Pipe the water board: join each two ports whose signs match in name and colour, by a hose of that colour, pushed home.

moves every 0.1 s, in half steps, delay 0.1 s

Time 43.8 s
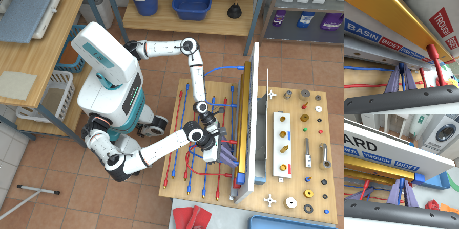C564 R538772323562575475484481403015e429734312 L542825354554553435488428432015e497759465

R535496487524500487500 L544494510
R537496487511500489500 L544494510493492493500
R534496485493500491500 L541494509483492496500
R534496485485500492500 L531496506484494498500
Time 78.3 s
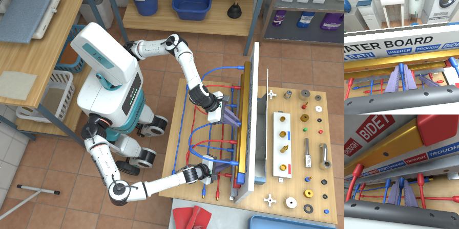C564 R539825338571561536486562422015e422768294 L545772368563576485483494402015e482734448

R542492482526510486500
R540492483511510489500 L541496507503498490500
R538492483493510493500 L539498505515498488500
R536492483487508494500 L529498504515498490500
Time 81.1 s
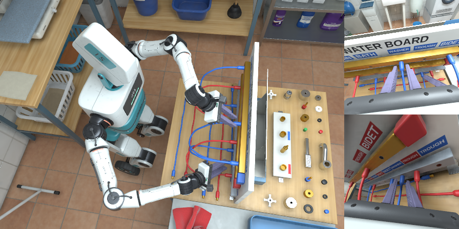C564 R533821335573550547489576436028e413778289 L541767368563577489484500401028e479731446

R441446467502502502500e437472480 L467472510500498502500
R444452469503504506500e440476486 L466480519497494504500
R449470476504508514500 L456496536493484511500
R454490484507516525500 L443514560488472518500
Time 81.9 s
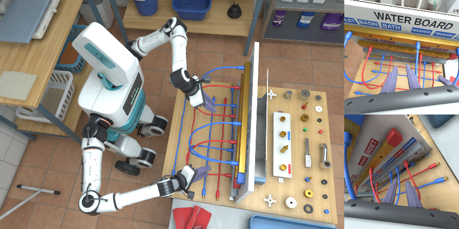C564 R511812325566564538459574447028e393767284 L518768388550586494513485402028e480724464

R467520496508522529500 L437560585485466524500e511512585
R467520496508520529500 L440564584485466524500e511520587
R467522496510520529500 L447566586485466524500e510528591
R467524494508520529500 L451568585485468526500e506536594
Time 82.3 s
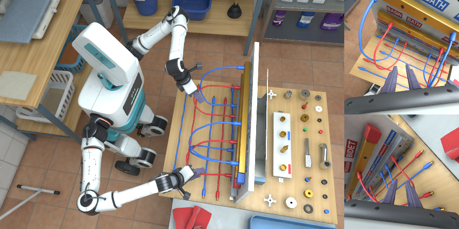C564 R504816324556576532435565460028e393765285 L505782407537593494541478411028e483726484

R469524496508520529500 L457570584485468526500
R469524496508522529500 L463572586485466524500
R469526494508522529500 L471574587485466524500
R471526494508522529500 L481574585485466524500
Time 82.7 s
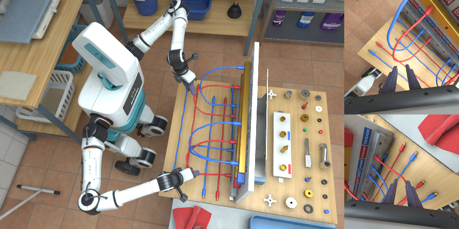C564 R496822323543585529417550477028e394763285 L496797427522597489565477428028e483736506

R471526494508522531500 L493576584485466524500
R471528494508522531500e521488505 L503576582485466524500
R473528493508522531500 L512576579485466524500
R475528495508522529500 L526574575485466522500
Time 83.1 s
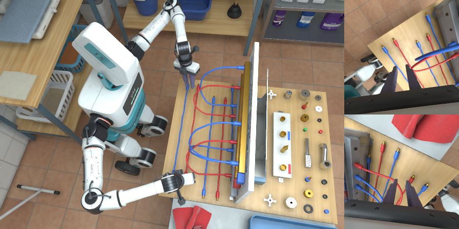C564 R490828322527592529405530495028e398762286 L495814445507598481585484450028e475754529

R475530495508520529500 L538572572485466522500
R477528493508520529500 L545572569487468522500
R481522494507518525500 L546562559488474518500
R485518496504514518500 L540546543492480513500
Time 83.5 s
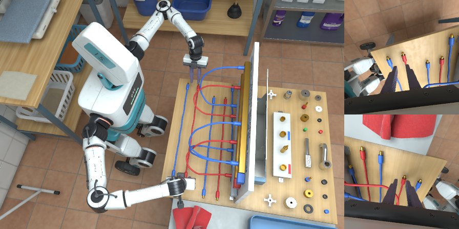C564 R485834320511594532401507512028e403762287 L503831461496595470597496475028e463767542

R490512497504508512500 L525528525495486509500
R496504499 L511512511
hold
hold
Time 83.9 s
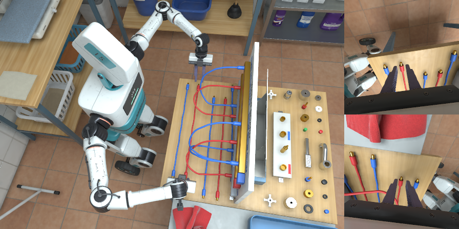C564 R483836320506594534402500517028e405762287 L508836466494594466599500483028e461770543

R500500500
hold
hold
R501506508 L499506490
R504514518 L495514480
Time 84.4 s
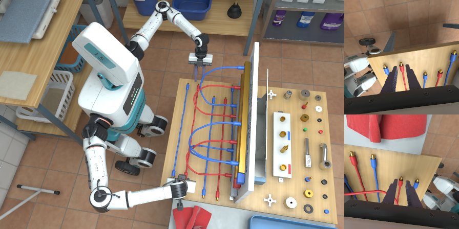C564 R483836320506594534401500517028e405762287 L508836465494594466599500483028e461770543

R508524527 L495524474502498500500
R508532531 L494530471e519492487
R505532524 L495532478
R502528512 L499526490
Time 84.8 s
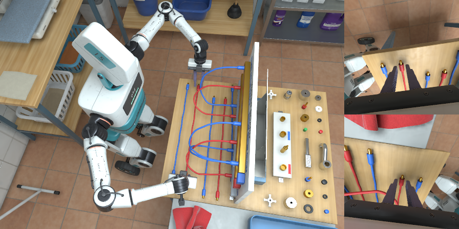C564 R484842326506594534401500517028e408763288 L507842460495594467599500483028e464769541

R501518504 L499518496
R500510502 L500510498
R500506500 L500504500
hold
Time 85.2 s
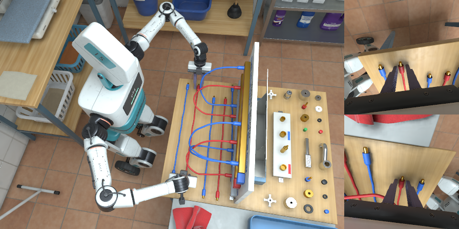C564 R484845327506594534401500517028e409765288 L507845459495594467599500484028e465769540

hold
R500498500500500500472 L500500500500500500472
hold
hold
hold
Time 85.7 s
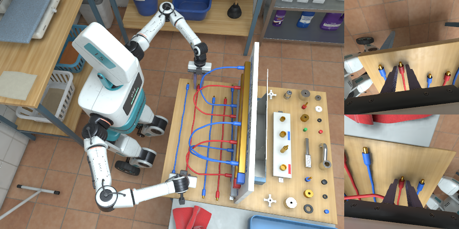C564 R484845327506594534401500517028e409765288 L507845459495594467599500484028e465769540

hold
hold
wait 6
R500492500 L500492500
R498482500e496486501 L496482501
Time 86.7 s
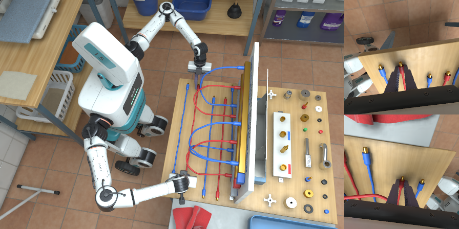C564 R484845327506594534401500517016e409765288 L507845459495594467599500484016e465769540

R484474502 L482474502
R464470505 L464470505
R437476508 L437476508
R415488511 L415486511
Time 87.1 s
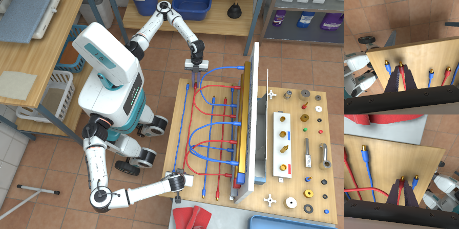C564 R479839328506594534401501517016e405762287 L501839459495594467599499484016e462770542

R413498511 L413498511
R427508510 L425508510
R452522506 L452522504
R476532503 L478532503
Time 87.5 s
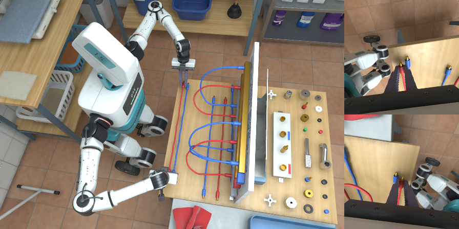C564 R462840330507594534402501517016e388766284 L483840462495594467599499484016e449774549

R494528501 L492528501
R500518500498500502512 L498518500500500500512
R500510500 L500510500502500500500
R500504500494500501500 L502504500506500499500
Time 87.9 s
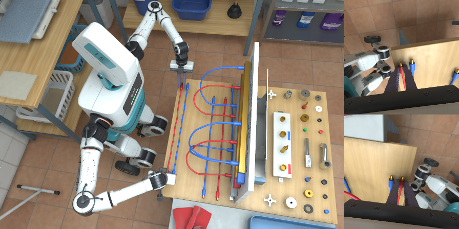C564 R460845330505594533401499517016e386767284 L482845462495594467599500484016e448775549

R500502500480500503500e523480503 L502502500520500497500
R502502500466498504500 L502504500534500496500
R502502500455500508500 L502504500543500492500e609458435
R500502498449500509500 L500500500551500491500
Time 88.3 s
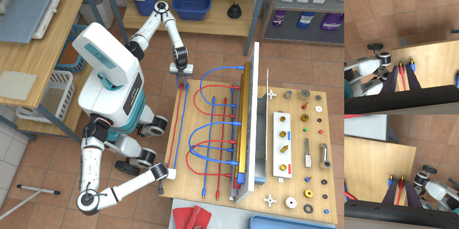C564 R460846330502599515401500517028e392764285 L482846462497599485599501484028e458772545

R500500498445500509500 L500498502555500491500
R500498500445500509500 L500498502555500491500e613454362
R500494500445500509500 L500496500555500491500
R500494500447500509500 L500492500553500491500
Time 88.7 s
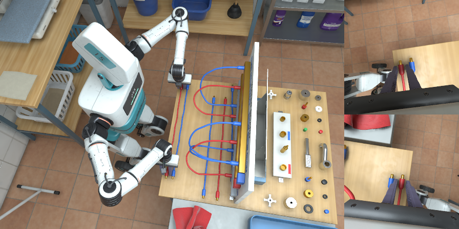C564 R460845330495596473401500517028e415754293 L482846462504596528599500484028e485761520

R500494500451500508500 L500492498549500492500
R500492502455500508500 L500494498545500492500
R500494502468500504500 L500496498532500496500
R500498502484500502500 L500496498516500498500
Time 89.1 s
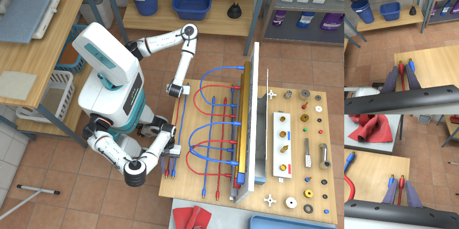C564 R460844331490579440401500517028e439752311 L482844462510579560599500484028e497759488

R500498500494500501500 L498498500
hold
L500500500500500500500
L500500500
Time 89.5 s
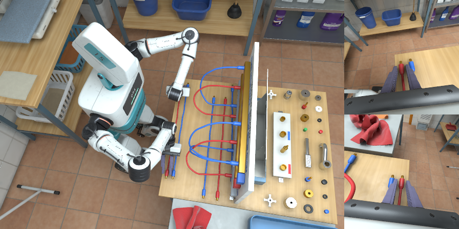C564 R460844330489576436401500517028e443752315 L482844462510576564599500484028e498760483

hold
R498502502 L500502500
R498504500
R500504500500500502500 L500504498
R500504500 L498504498
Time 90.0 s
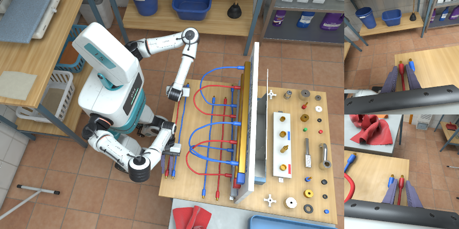C564 R460844331489576436401500517028e443752315 L482844462510576564599500484028e498760483

hold
hold
R500500500500502500472 L500500500500502500472
hold
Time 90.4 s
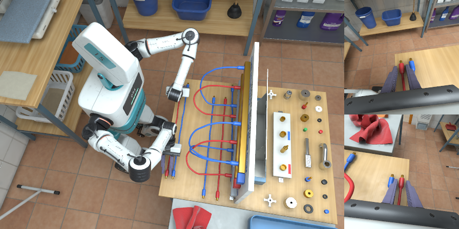C564 R460845331489576436401499517028e443753315 L481844462510576564599500484028e498760482

hold
hold
hold
hold
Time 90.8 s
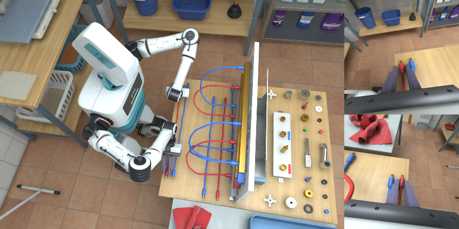C564 R460845331488576437402499518016e443753315 L481844462511576564599500483028e498760482

hold
hold
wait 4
R500490500e496488501 L500490500e498482498
R500478500e492478499 L500476500e494464497
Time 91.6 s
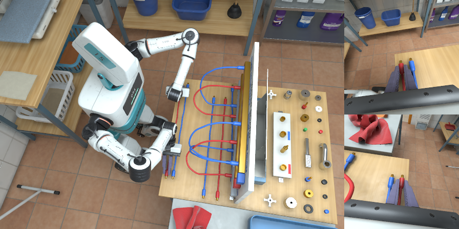C564 R460845331488576437402499518015e443753315 L481844462511576564599500483016e498760482

R500452498500498500500 L500454500e488448502
R499428496500496500500 L500432498500502500500e483438508
R503410494500486502500 L500422488496512499500e472422504
R511398489499474504500 L499424474491522495500e467418496
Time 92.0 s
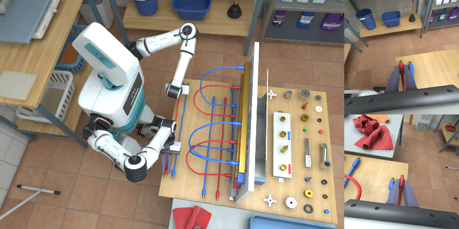C564 R460834330490577437401500516015e439746314 L482834462511577563598500483016e495749483

R519392489497462504500e444434491 L497432450487534490500e461416479
R524390495497452506500e436426500 L497444428482544488500e462428469
R529394506495448509500e440436504 L500456407480548488500e471452465
R535400520495446509500e447444511 L508466392478548487500e481472464
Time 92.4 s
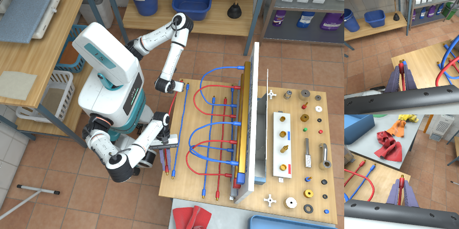C564 R464811328505576435401496487016e426731311 L481819451531581550590490459016e487731479

R540408529495448509500e454448518 L521476384476548487500e490484467
R545416534493448509500e466462517 L531484381476548487500e495494476
R551428536491450509500 L545492383478548487500e502506488
R557438535491452507500 L560498385478548487500e518526502
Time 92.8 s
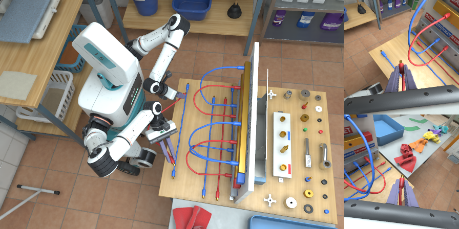C564 R472790334526574439415488449015e416720314 L485813426553582520568473432016e484727471

R561448532491454507500 L571504396478546487500e526538517
R562458528491456507500 L580510405478544487500
R563470522491458507500 L587514412480542486500
R567480515489458508500 L592518419482542486500
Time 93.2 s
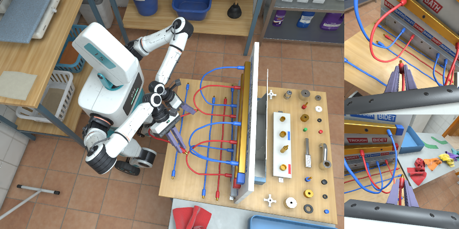C564 R485778341542573446438479424015e415719316 L500814402562577486537456418016e489734474

R568488511489460508500 L595522425482540486500
R570496507491462507500 L594524429482540488500e521554540
R570506497493462507500 L588524434482538488500e518554530
R569518489495466505500e517536476 L577524441485532490500e517552520
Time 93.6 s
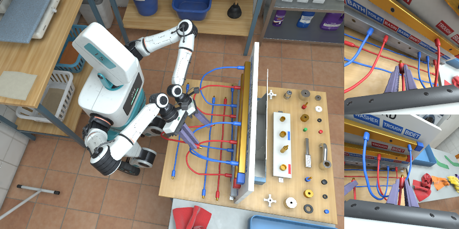C564 R501774344553572455466470411016e419722315 L520818384561567458506443418016e494745481

R562530484496476503500 L557524458489522493500e511540507
R556542481498486502500 L537520473493512495500
R549548477 L522516485
R547552474 L513512490498502500500
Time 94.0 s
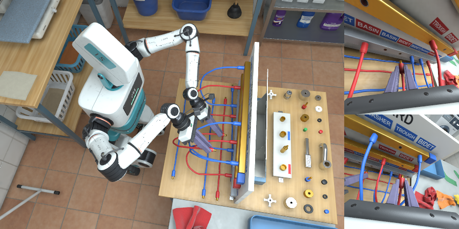C564 R515781341558573464484466407016e424729311 L533822374555559442488436424016e496754482

R547554474 L511510492
R545552476 L511512492
R540546479 L509510493
R534538481 L507506495
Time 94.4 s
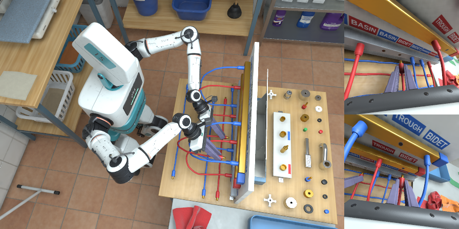C564 R525793335558573464485466407016e429736311 L536825371555559441487436424016e497756481

R521524487 L506504497
R509510495
hold
R500500500
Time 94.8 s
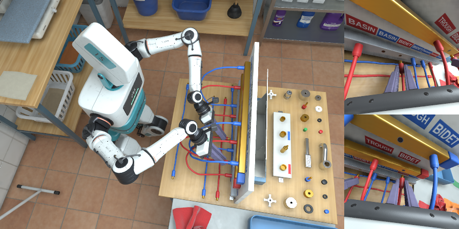C564 R531799332558573464485466407016e432740311 L537826371555559441487436424016e497757480

hold
hold
R508500499 L508498499
R516498498500500498500 L516496498
R518498498498498498500 L520498497500498500500
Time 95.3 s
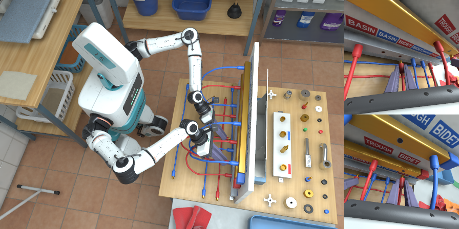C564 R532799332558573464485466407016e433740311 L538826370555559441487436424016e497757480

R516496498 L520496497
R510498499500500498500 L512498498
R504500499
hold
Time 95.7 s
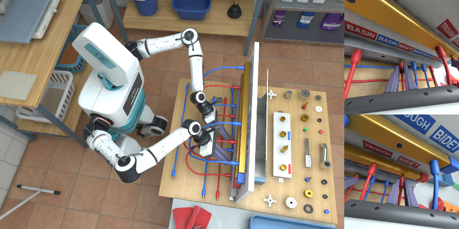C564 R535798331559572463485465407016e434740312 L541825370555559441488436424016e497757479

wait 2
R502500500 L502500500
R508500497 L508500499
R514500496 L512500498
R516500496500500498500 L516498500
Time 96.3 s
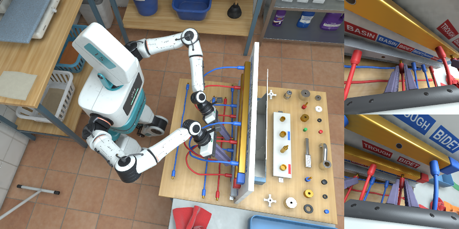C564 R535798331559572463485465407016e434741312 L542825370555559441488436424016e497757479

R520500495499498496500 L520498501500498498500
R518500496 L520498499
hold
L516498500
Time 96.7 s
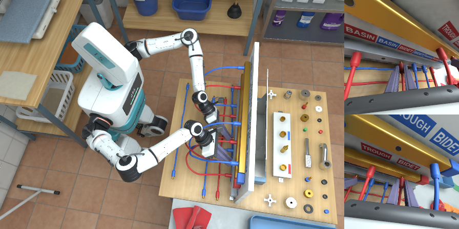C564 R537798331560571464485465407016e435741313 L543825370555559441488436424015e497757478

hold
hold
hold
L520496501488496498500
L529496502478494499500
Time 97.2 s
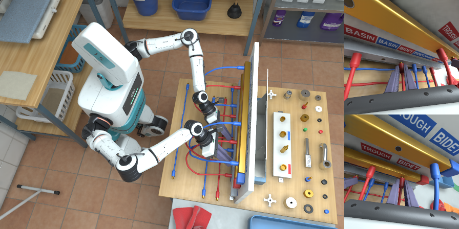C564 R537798331560571464485465407016e436741313 L543825370555559441488436424015e497757478

L537494503470494500500
R512500496497500496500 L541494507470492500500
R520498495490500497500 L543492506487492496500
R525498493477498497500 L547492506509490493500e501476478
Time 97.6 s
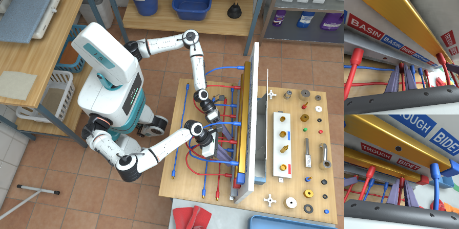C564 R537798331560571463485465408016e436741313 L544825370553548430490422439015e498769487

R531498490469498496500 L547492506523490489500e500446454
R535498489471498494500 L547494506524490487500
R537496489487496494500 L545494506509492491500
R537496489507496491500 L545494506493492493500
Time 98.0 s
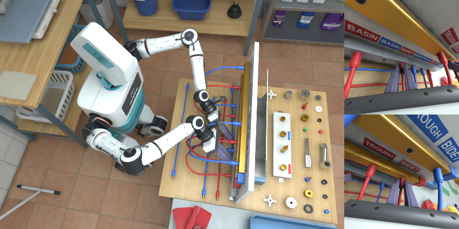C564 R538798330559564450485448416016e441740320 L545825370555556438489431429015e498760480

R537496489521496487500 L543494506487492494500
R537498487524498487500 L543494506491490495500
R537498487511498489500 L543494504505492493500
R537498487493498491500 L541494505517492492500
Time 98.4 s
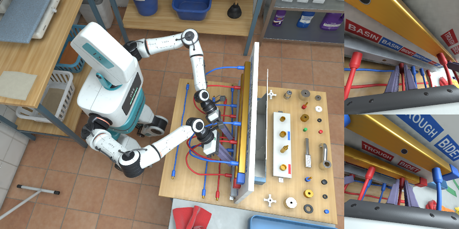C564 R539798330560569459485459410015e438741316 L545825370554553435489427432015e498763483

R537498487487498492500 L531496504517494492500
R537498489489498493500 L520498501511496494500
R537498489503498492500 L508500501506498497500
R535498489515496488500 L500500498502500500500e497490496
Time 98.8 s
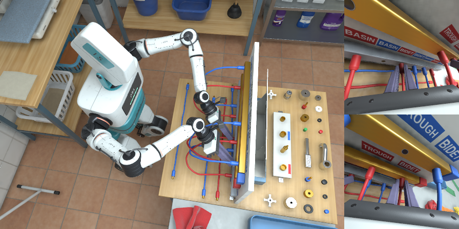C564 R539798330559567456485455412016e439741318 L545825370555559441488435425016e497756478

R527498490517498490500e485504480 L498502498e498492498
R515498494511498494500
R506500497506500497500
R498500500504500499500
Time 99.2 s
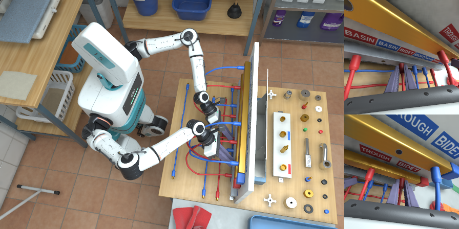C564 R539798330560571463485464408016e437741315 L545825370555559441488436424016e497755477

R496502503
hold
R496502503500500502500
hold
